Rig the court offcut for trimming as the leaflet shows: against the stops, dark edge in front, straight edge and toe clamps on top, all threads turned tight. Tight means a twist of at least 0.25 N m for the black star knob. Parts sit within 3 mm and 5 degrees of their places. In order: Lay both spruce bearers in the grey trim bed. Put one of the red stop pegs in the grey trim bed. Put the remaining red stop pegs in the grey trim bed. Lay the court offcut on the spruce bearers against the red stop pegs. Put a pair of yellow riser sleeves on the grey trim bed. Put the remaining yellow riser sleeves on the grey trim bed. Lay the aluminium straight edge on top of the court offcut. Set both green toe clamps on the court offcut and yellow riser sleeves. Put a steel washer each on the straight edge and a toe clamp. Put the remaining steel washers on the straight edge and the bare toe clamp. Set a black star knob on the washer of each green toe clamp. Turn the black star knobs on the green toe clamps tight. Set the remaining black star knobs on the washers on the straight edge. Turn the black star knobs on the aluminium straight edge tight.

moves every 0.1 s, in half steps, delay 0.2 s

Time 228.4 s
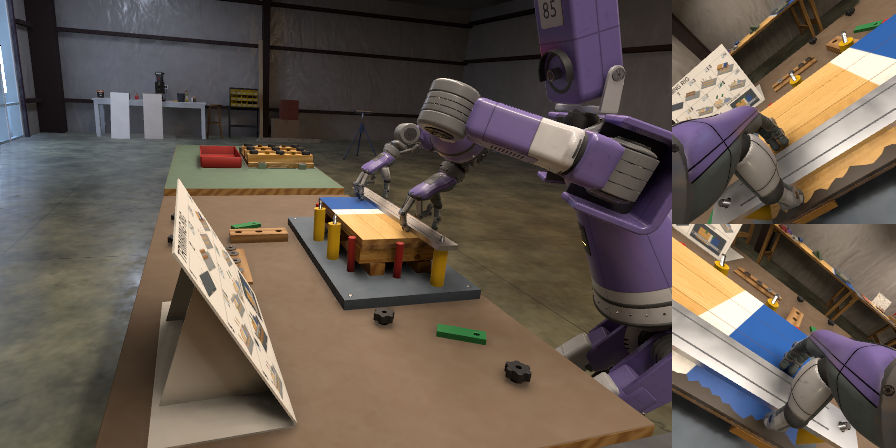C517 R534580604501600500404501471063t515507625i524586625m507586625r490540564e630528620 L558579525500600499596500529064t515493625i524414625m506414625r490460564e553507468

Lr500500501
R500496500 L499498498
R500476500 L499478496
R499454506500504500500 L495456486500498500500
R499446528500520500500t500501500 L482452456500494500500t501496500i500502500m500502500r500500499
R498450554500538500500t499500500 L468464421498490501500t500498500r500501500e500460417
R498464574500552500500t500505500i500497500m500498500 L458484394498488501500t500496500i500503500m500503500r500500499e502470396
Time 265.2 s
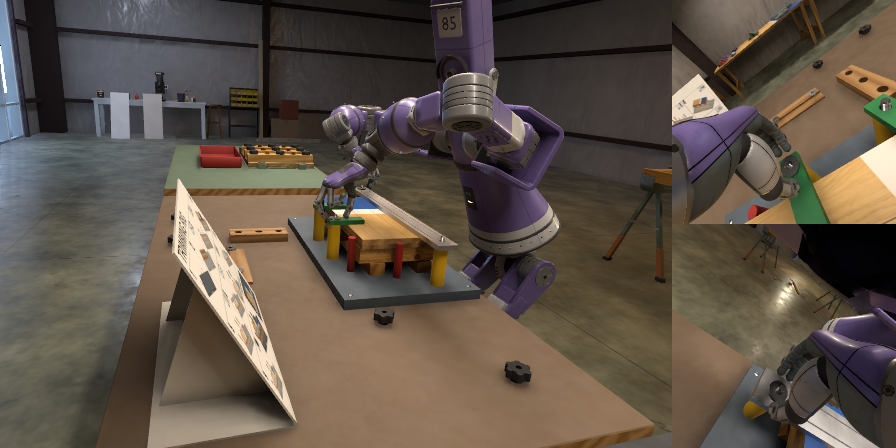C517 R527577630502600501596498529038t515520624i523573625m506573625r490540566e531525685 L504577532499600500596501528039t515480624i523427626m507426625r490460566e564504477

R484466439500536500500e471480472 L438458471e505486504
R476480411500552500500t500499500 L408488457t500501500i500499500m500499500e488506507
R469490396500562500500 L396528451e468528514
R463496390500566500500i500501500 L393556450i500499500m500499500e459546516
R458498391500566500500 L394564449e452554523
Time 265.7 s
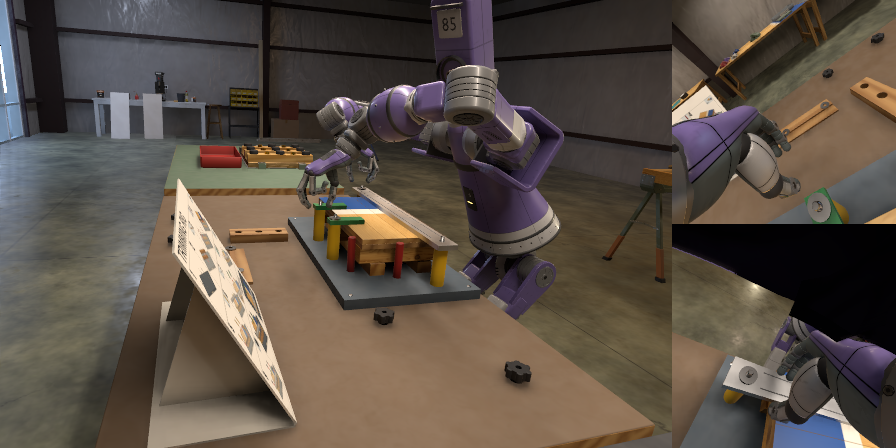C517 R523569616502600501600498500039t515520624i523573625m506574625r490540566e526522679 L490570526499600500596501529039t515480625i523426626m507426625r490460566e565501477

R452498393498566501500 L394564449t500501500i500499500m500499500e450550533
R446498395498566501500 L392564449i500499500
R436496398498568501500m500501500 L393562450t500502500i500499500m500498500
R431498402497568502500 L397564452m500499500
R426500408497566502500t500499500e480490457 L420560463
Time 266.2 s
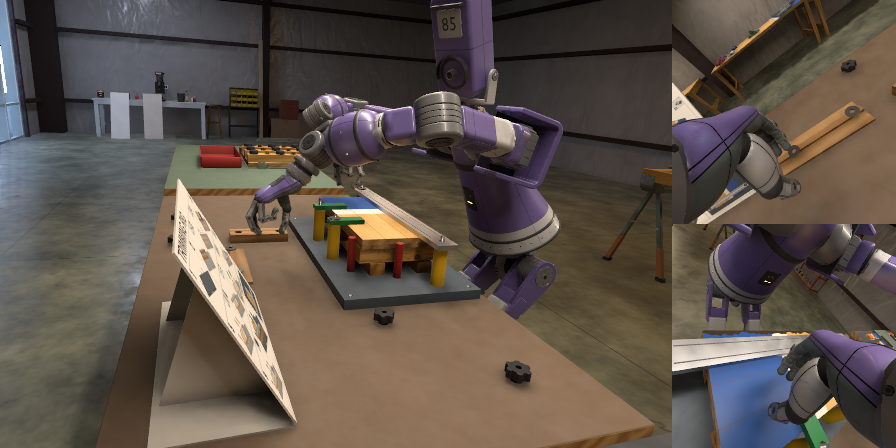C517 R511568588502600501583499444040t515520624i523574625m506574625r490540566e517519667 L462586512499600501596501529042t515481625i524425626m507425625r490460566e552513485

R422502413498566501500e479486456 L453554478
R418508421498566501500i500501500e481488454 L481538492
R415518426498568501500e482492456 L493522498
R412524433498566504500
R410534440500568503500
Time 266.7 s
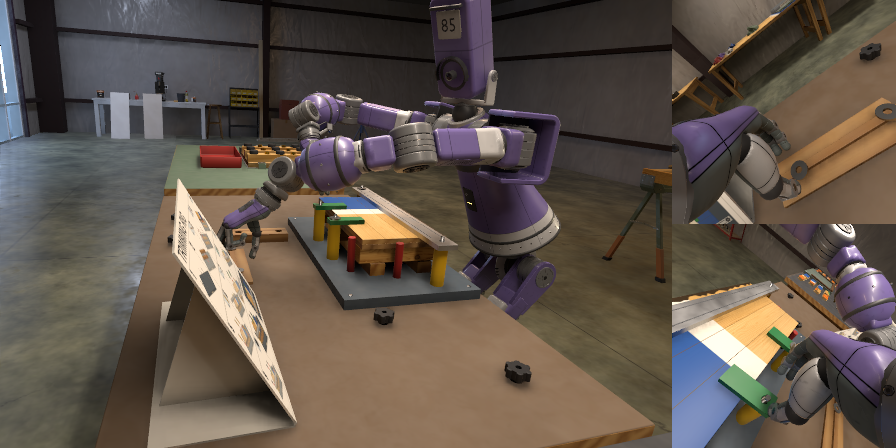C517 R491569565502600499537498407041t515519624i523575625m506575625r490540566e511517654 L448598506499600501596501528044t515483625i524424626m507424625r490460566e543529495

R410538447500566503500t500499500m500501500
R410538453500568503500e490488443
R413536460500566503500e493482440
R413536468498566504500e495484436
R415540474500566503500i500501500e497488430
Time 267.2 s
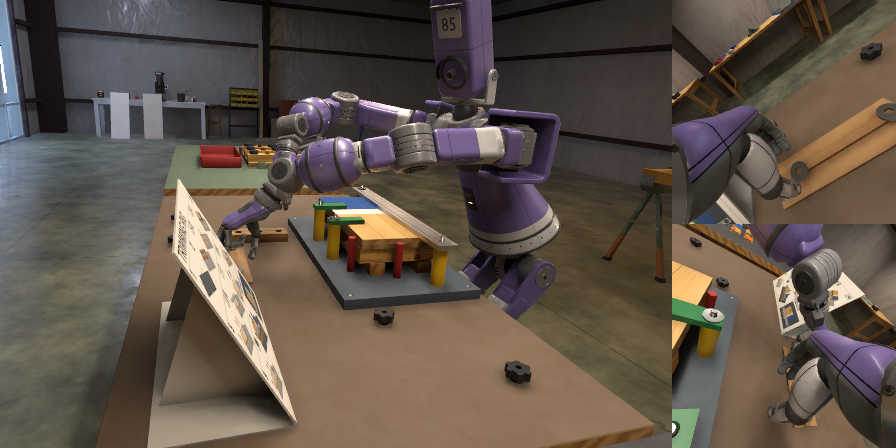C517 R468577550501600499478499403042t515518624i523575625m506576625r490540566e507516640 L448598506498600500596502529044t515483625i524424626m507424625r490460566e543529496

R418538481500566503500
R422536486500566503500e499506428
R428536491500566503500e499526436 Le502502499
R432540496501566502500t500499500e501542434
R433538498502566503500e504558432
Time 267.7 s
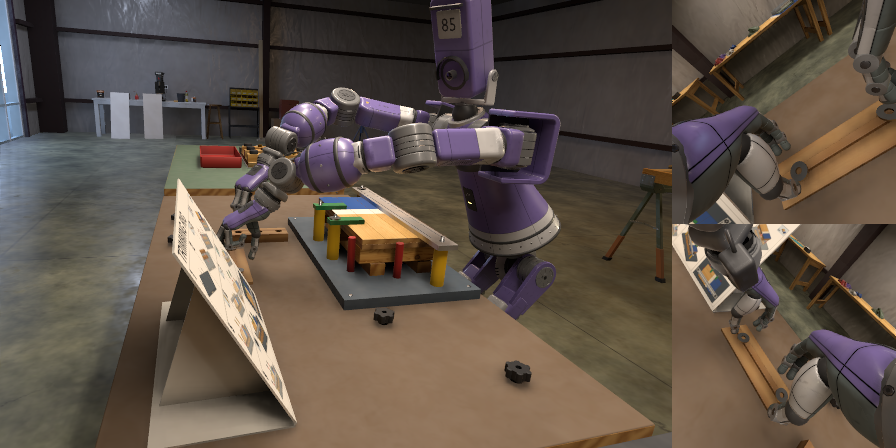C517 R448587544500600498427499431043t515518624i523576625m506576625r490540566e506514622 L448599506498600500596502529044t515483625i524424626m507424625r490460566e543529496

R447546500502556503500e508566441
R467546502501536502500e510550453
R485538504501516502500e507530472
hold
R498506501501502502500
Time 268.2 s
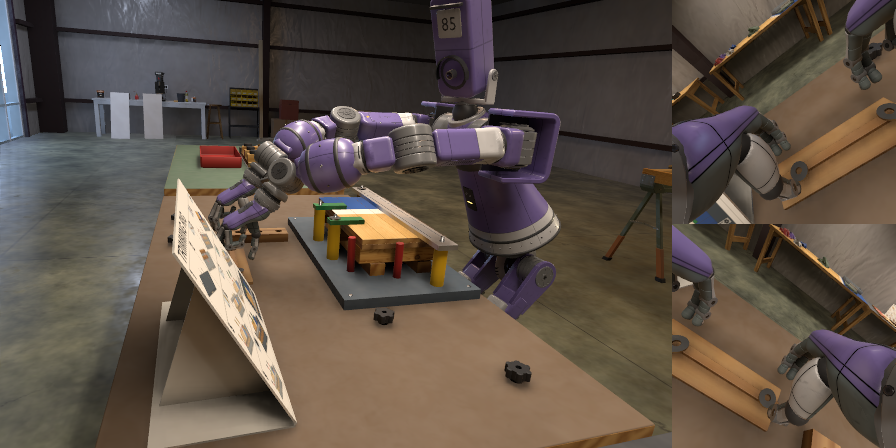C517 R435597544499600499404499470044t515517624i523576625m506576625r490540566e507527606 L448599506498600500596502529044t515483625i524424626m507424625r490460566e543529496

hold
hold
R502514499 L500520503
R504526499t500501500e500524503 L498538504497500500500t500498500i500501500m500502500e492516516
R504536499i500499500 L500548503
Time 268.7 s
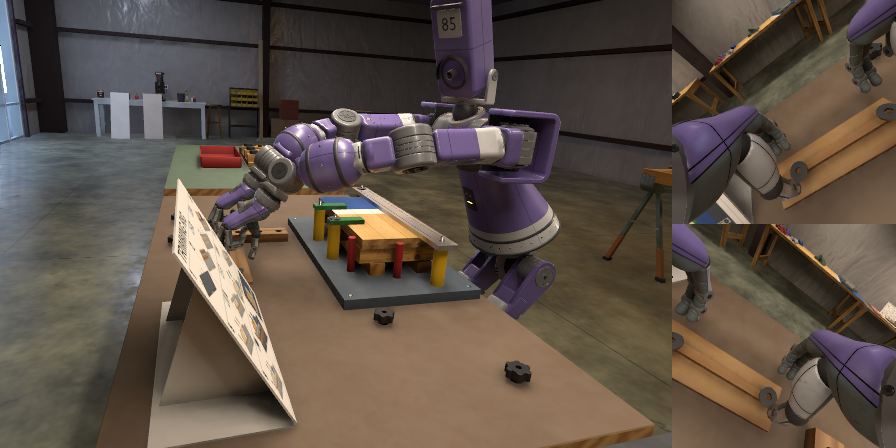C517 R435598544498600500404498472044t515517624i523576625m506576625r490540566e508529605 L448599506498600500596502529044t515483625i524424626m507424625r490460566e543529496

R502534499t500502500i500498500m500499500 L498540501
R502530499t501504500m500498500 L500526500
R502526499t500501500m500499500 L500510500
R500514500
R500506500t500499500
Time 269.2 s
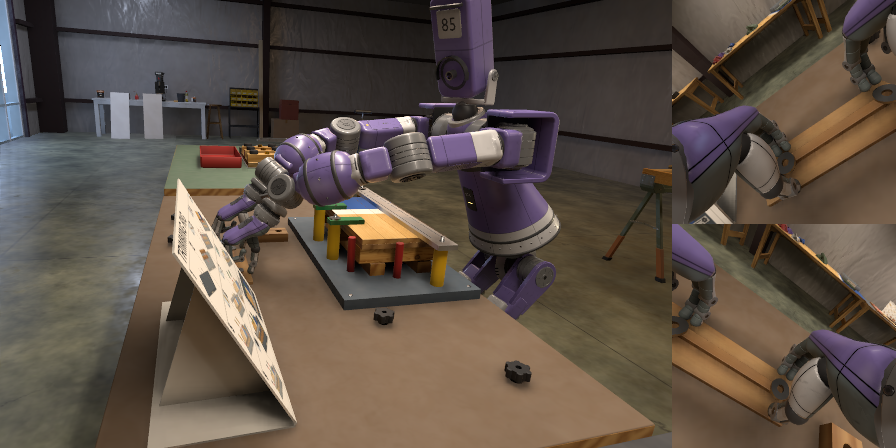C517 R435607544498600500404498472040t515520624i523574625m506575625r490540566e508535604 L448608506498600499596502529040t515481625i524425626m507426625r490460566e541534499

hold
Rt500505500i500494500m500495500 Lt500493500i500506500m500506500
Rt500510500i500489500m500489500 Lt500487500i500512500m500512500
Rt500511500i500488500m500488500 Lt500496500i500513500m500512500
Rt500510500i500494500m500495500 Lt500496498i500500499m500499499
Rt500501500i500499500 Lt500489496i499500498m499500497r500499498
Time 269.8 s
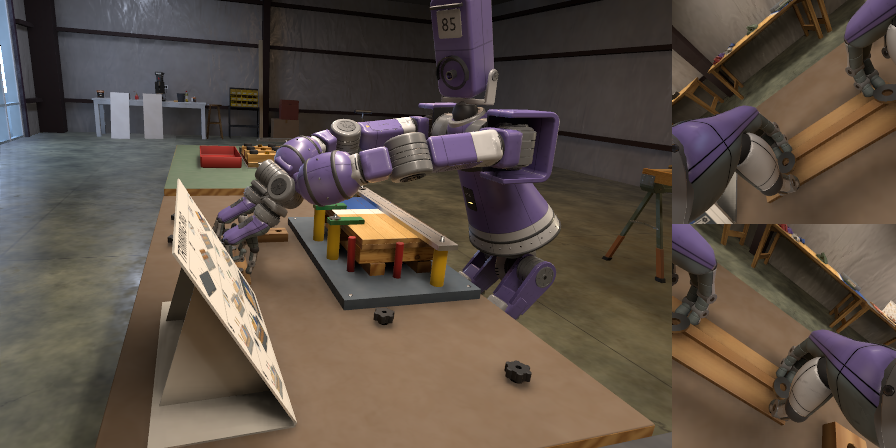C517 R435608544498600500404498472027t515525624i523567626m506567625r490540566e509537603 L448608506498600499596502529030t515477626i524432626m507431626r490460566e541534499

Rt501506498i500498499m500499499r500500499 Lt501481495i499500498m499500498r500500497
Rt501511497i499494498m500495498r500500497 Lt501485496i499504498m500504498
Rt501514496i499493498m500494498 Lt501491498i499507499m500506499r500500497
Ri499493498m500494498r500500497 Li499509498r500500497
Rt501515496i499491498m499493498r500500497 Lt500495499i500507499m500505499
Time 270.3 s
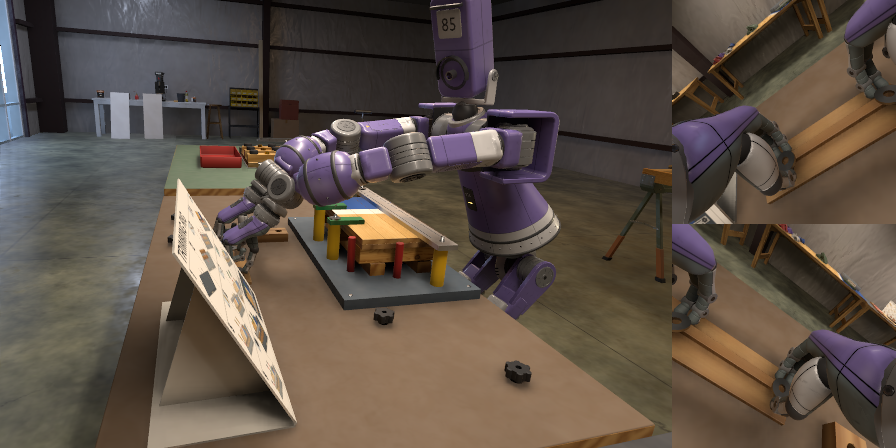C517 R435608544498600500404498472023t515527624i524565626m506565625r490540564e509537603 L448608506498600499596502529023t515469623i523430625m506431624r490460563e541535499

Lt500496499i500505499m500503499r500500497
Rr500500497 Lm500502499
Li499504499r500499497
R500494500r500501497 L500494500t501493498i499505499m500503499
R500482500 L500482500
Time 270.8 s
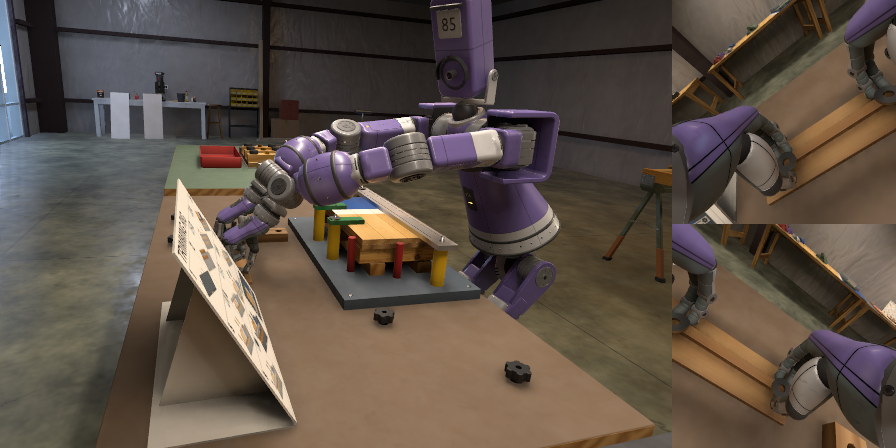C517 R435608544498600500404498472022t515528624i524564626m506564625r490540559e509537603 L448608506498600499596502528023t515471623i524432625m506433624r490460559e541534499

R500472500 L500472500t501493499r500499499
R500472500r500501499 L501472502
R500478500 L500480500
Lr500499499
Ri498491497r500501499 L500498500
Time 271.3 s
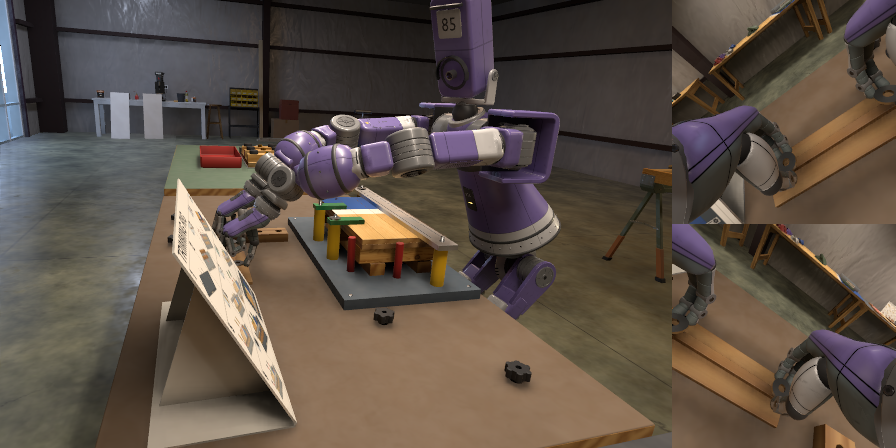C517 R435603544498600500404498472022t515528624i524564626m506564625r490542557e508534605 L448603506498600499596502529023t515471624i523433625m506434624r490458556e542532497

hold
hold
Le495490506
Le492476513
Le490470517
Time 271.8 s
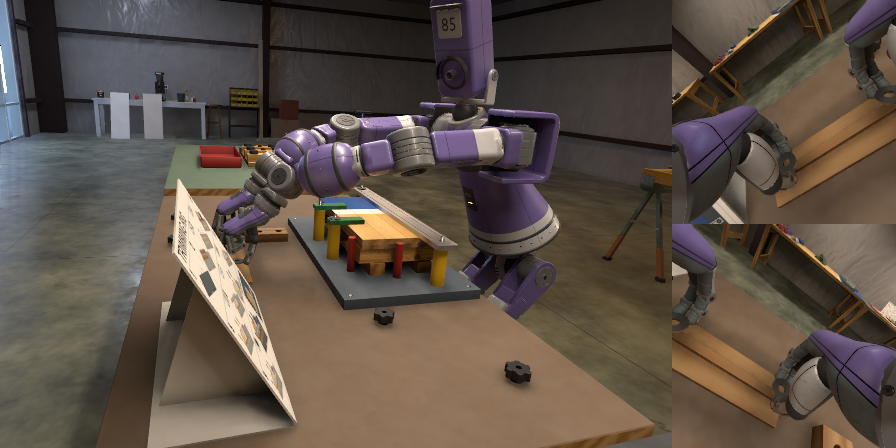C517 R435602544498600500404498472022t515527624i524564626m506564625r490543556e508533605 L448602506498600499596502529023t515471624i523433625m506434624r490457556e542531497

R500500500 L500500500e490470520
Le491468524
Le491472524
Le492474526
L500500500e491484522
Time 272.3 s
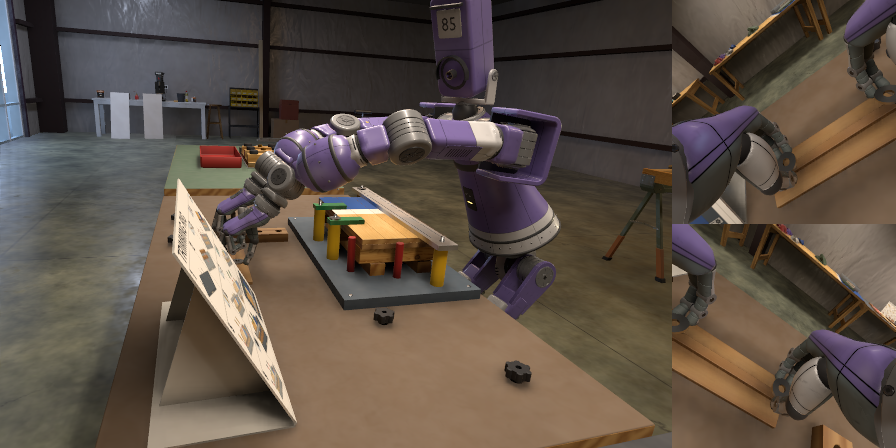C517 R435602544498600500404498472022t515527624i524564626m506564625r490543556e508533605 L448602506498600499596502528023t515471624i523433625m506434624r490457556e540524502

Le495490514
hold
hold
Lt500492498m500503500
hold
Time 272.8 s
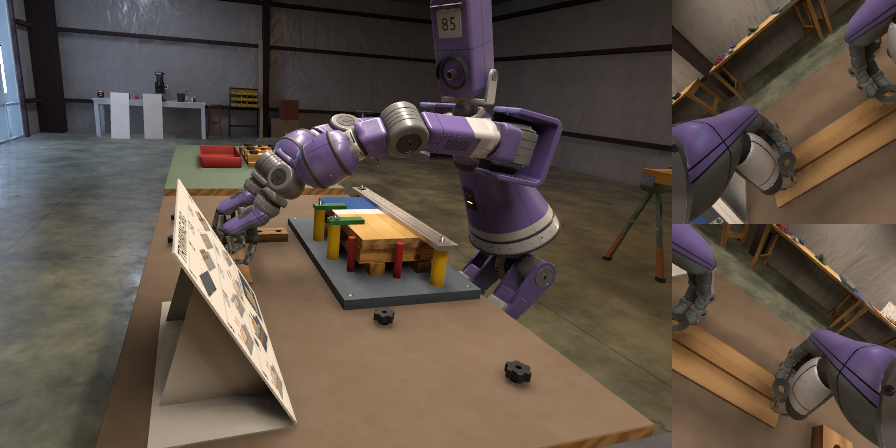C517 R435602544498600500404498472022t515527624i524564626m506564625r490543556e508533605 L448602506498600499596502528023t515471624i523433625m506434624r490457556e538520506

R503494500 L501496502
R510478503 L509478506500510500500
R523458510 L520458513500524500500e523466458
R552446523e489428566 L534450522500542500500e538470427
R581446534e495416584 L548456531502554499500t501490497i499506499m500504498e548490411
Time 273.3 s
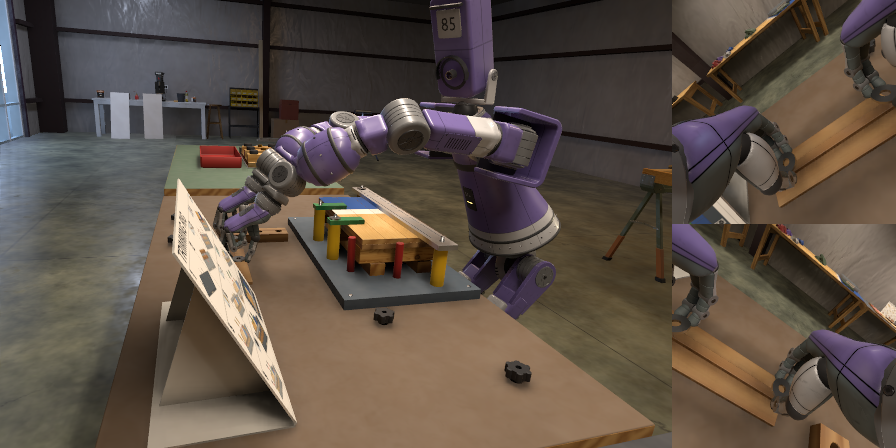C517 R437599544498600500404498472022t515527624i524564626m506564625r490543556e507531606 L449599507498600499597502524022t515471624i523433625m506434625r490457556e539518505

R598442541e502418589 L557450532501564502500t501489497i499507499m500505498e556504408
R609442546e509426588 L566452535500568500500t501488496e560512413
R609440546e516434578 L572450533500568500500t501488497e557510430
R612438546e521440574 L582452533502570499500i499508498e555510436
R611438544500498497500e526444568 L589452528502570499500e555510446
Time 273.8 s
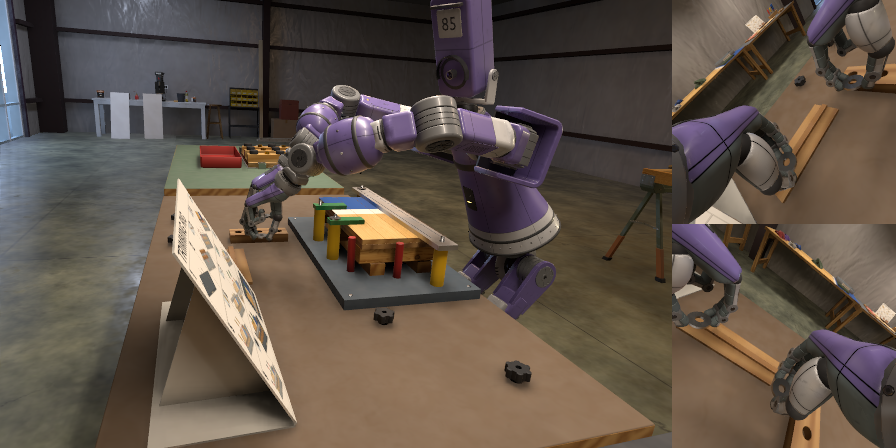C517 R459584554497600499404497472022t515527624i524564626m506564625r490543556e507512627 L463587515497600499596502472021t515470624i523433625m506434625r490457556e552515485

R612438546e530448563 L596452525500572497500e551512452
R605444544e531452552 L602452519500570497500e549510458
R596452541e525472546 L605454514502570496500e548508461
R566480528e508506534 L612458506502570496500e548506467
R532512513 L614466502502570496500e544504472
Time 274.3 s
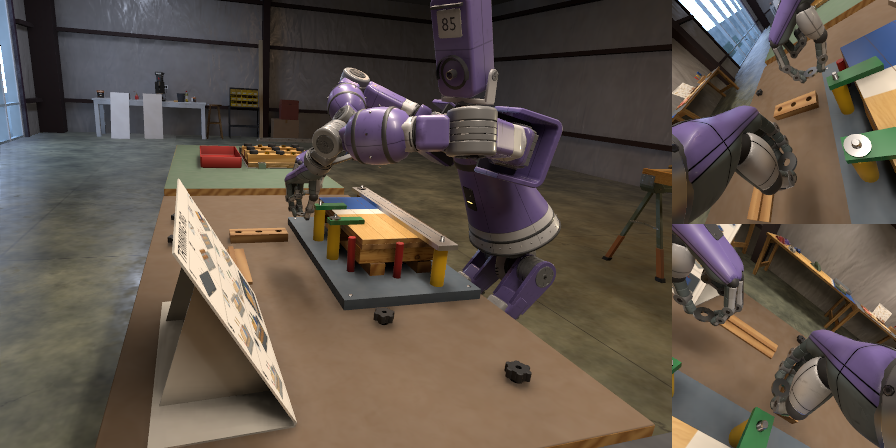C517 R487569566497600499404497471022t515527624i524564626m506564625r490543556e513497644 L487573522497600500561502421021t515470624i523433625m506434625r490457556e566517471

R511520504 L618478494500572497500e551508472
L618488487500570497500e546510475
R500502500 L624494479500570497500e548510477
L624496472502570496500e549508478
R500500500 L620496463502570496500
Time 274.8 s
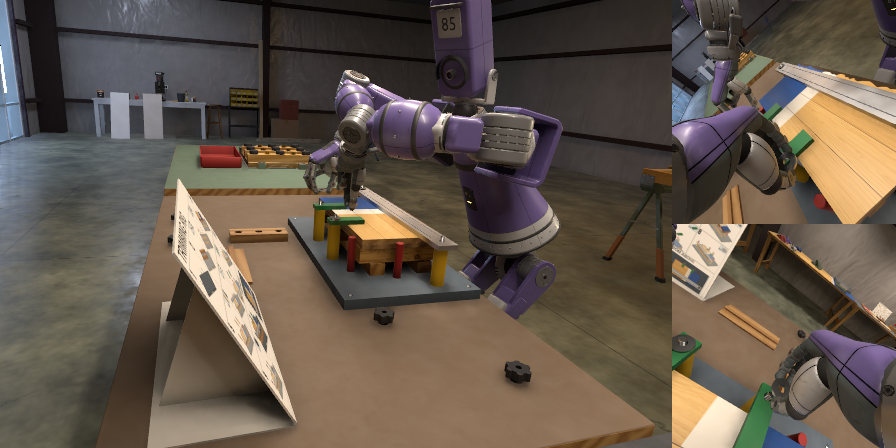C517 R494569568498600499404498471022t515527624i524564626m506564625r490543556e514499649 L517567521498600501503501400021t515470624i523433625m506434625r490457556e579519463

L621498454500572497500
L616498448499570496500
L611498442499568496500e555504486
L608498437499568496500e559502488
L600500437500566497500e560506490
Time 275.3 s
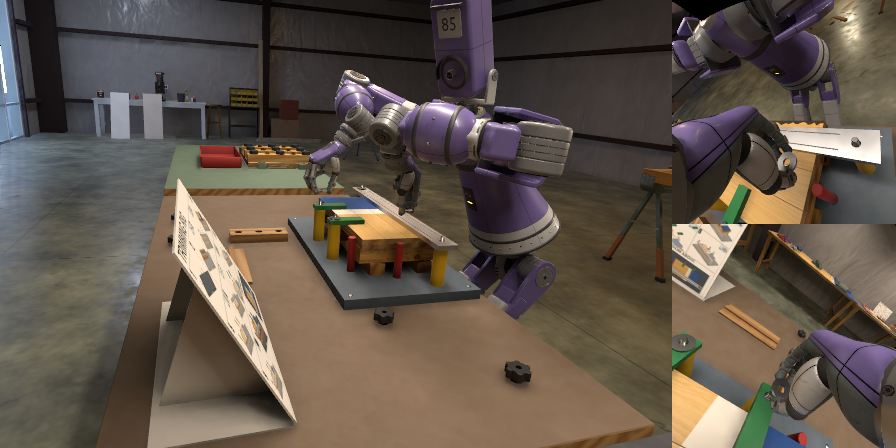C517 R494569568499600499404498471022t515527624i524564626m506564625r490543556e514499649 L548566510500600502444501417021t515470624i523433625m506434625r490457556e594521458

L571514454500546497500e542510493
L538526474499526496500e522508496
L514522489
L503510498499504498500t502491497i499507498m500503499
Lt502493498i500506498
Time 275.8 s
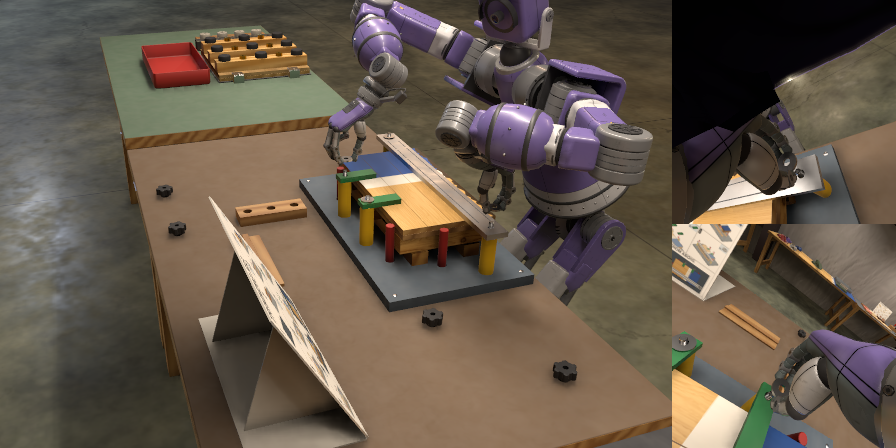C527 R508667657499600499405498468022t515527624i524564626m506564625r490543556e525597738 L582667589501600502417502444021t515470624i523433625m506434625r490457556e624621548

L500500500
Lt501492498i499505499m500502500
hold
R500506497507500503500 L500504503494500495500
R500514493520500508500 L496514508482500488500
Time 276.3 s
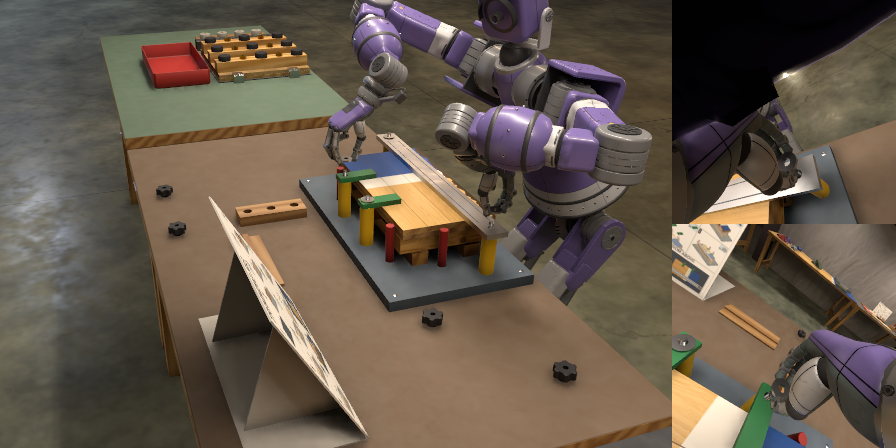C527 R508667657499600499405498468022t515527624i524564626m506564625r490543556e525597738 L582667589501600501417502445022t516470624i524433625m506434625r490457556e624621548

R499524488531500510500 L491522511473500482500
R501526487534502510500 L488526511469500480500
R500524490529502509500 L490524510474500484500
R501518494 L496518505
R502512499 L501510502
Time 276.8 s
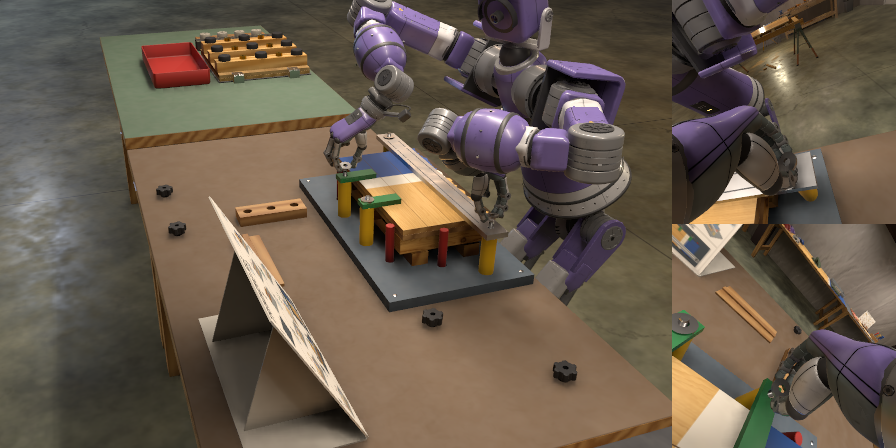C527 R508672655492597521405499468022t515527624i524564626m506564625r490543556e523595725 L581672590514597482417502445022t516470624i523432625m506434625r490457556e613621549

R501506502 L501506502
R501504502 L500504500
R500502503 L500502497
R498500504 L502500496
R497500507 L504500495
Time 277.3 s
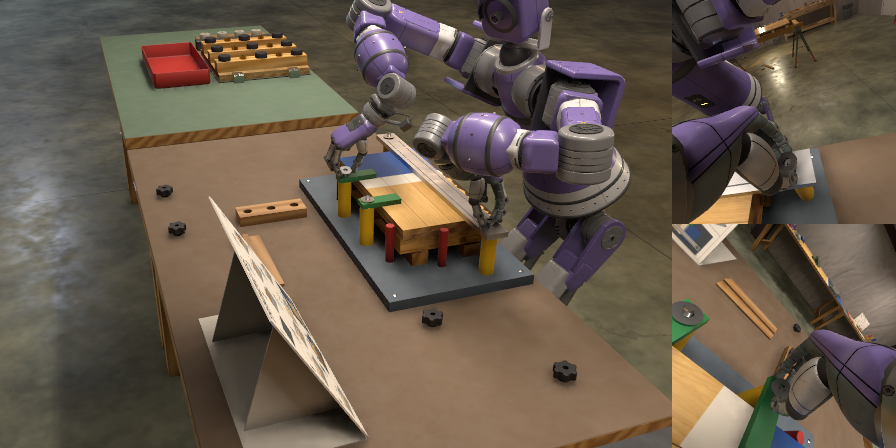C527 R508674655490597524405498468021t515527624i523564626m506564625r490543556e523596720 L581674590516597479417502444022t516470624i523432625m506434625r490457556e610622550

R497502507497500500500 L504500495504500502500
R498502504490500497500 L502502496509500506500
R498502504484500494500 L502502496514500510500
R498504504477498492500e502512548 L502504496519500513500
R498504504474498491500 L503504498522500514500
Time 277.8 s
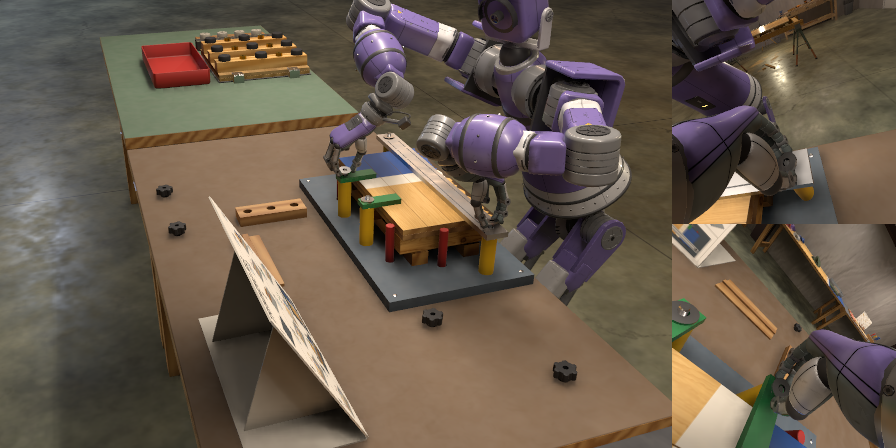C527 R507675656492598520405498468021t515527624i523564626m506563625r490543556e523597722 L581674589513598484417502444022t515470624i523433625m506434625r490457556e612622549

R500502503475500493500 L503502498522500514500
R500502503481500494500 L500500497517500510500
R501502502490500497500 L499500498509500506500
R500502500
hold
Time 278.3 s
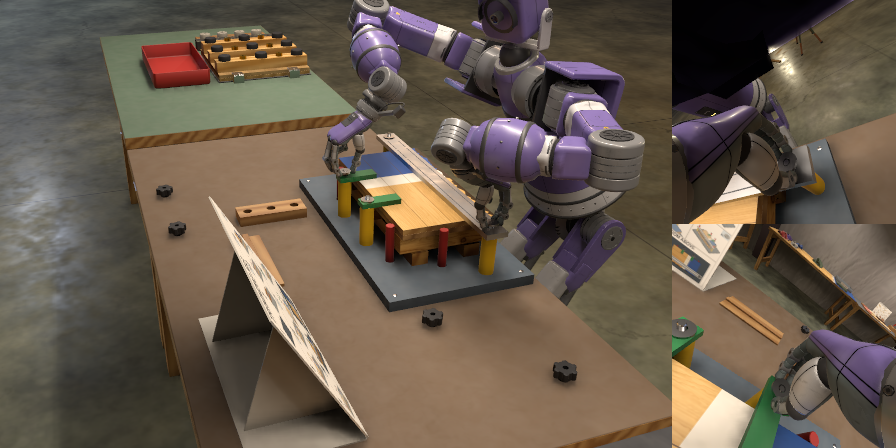C527 R507675657498600501405499468021t514527624i523564625m506564625r490543556e523601735 L581675589502600500417502445022t515470624i523433625m506434625r490457556e622624548

hold
L500500500
R500502500500500500500t502511497i499493498m501496498 Lt500494499i500504499
Rt501504499i500498499m500499499 Lt500498500i500501500m500501500
Rt500499500i500501500m500501500 Lt500501500i500499500m500499500
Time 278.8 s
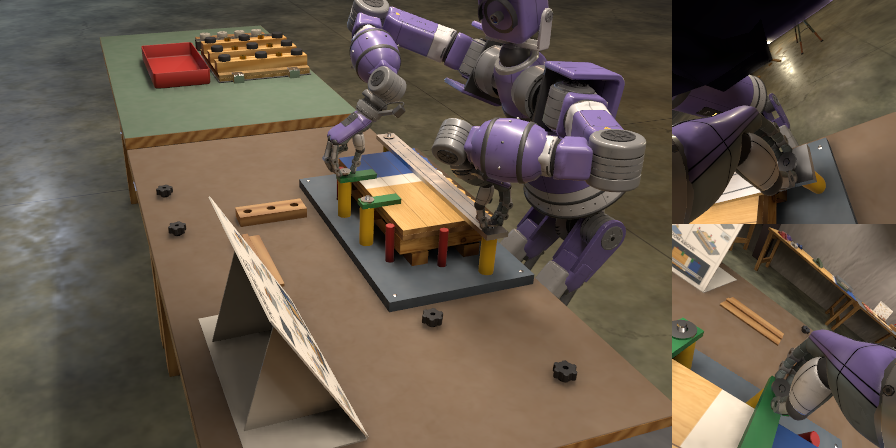C527 R507675656498600500405499468021t514527624i523564625m506564625r490543556e523601735 L581675589502600501417502445022t515470624i523433625m506434625r490457556e623624548

Rt500499500i500501500 Lt500501500i500498500m500498500
Rt500498500i500502500m500501500 Lt500502500i500498500m500498500
Rt500497500i500502500m500502500 Lt500502500i500497500m500497500
Rt500494500i500507500m500507500r500499502 Lt500506500i500495500m500495500r500501502
Rt501491500m500508500r500499505 Lt500506500i500497500r500501505
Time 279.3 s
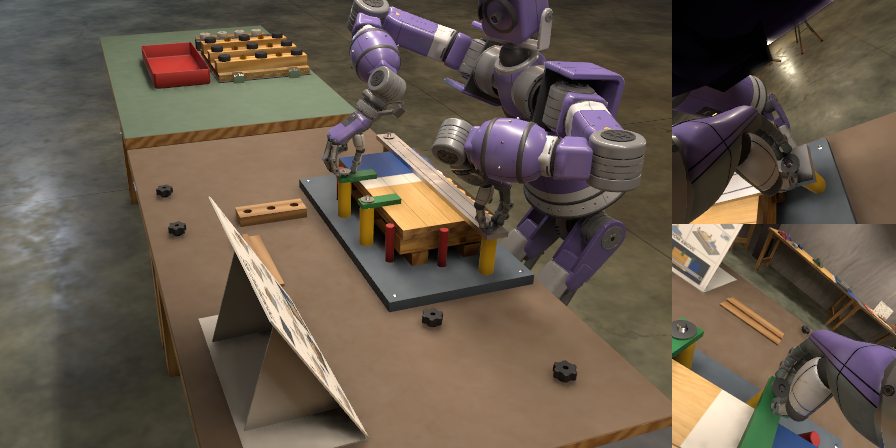C527 R507675656499600500405499468025t514526624i524567626m506566625r490543556e523601736 L581675589502600501417502445026t515472624i524430625m506432625r490457556e623624548

Rt501491501m500506500r500499505 Lt500505500r500503506
Rt501493501m500502500r500499506 Lr500502506
Rt501495501r500499505 Lr500501505
Rr500499504 Lr500500504
Rr500499503
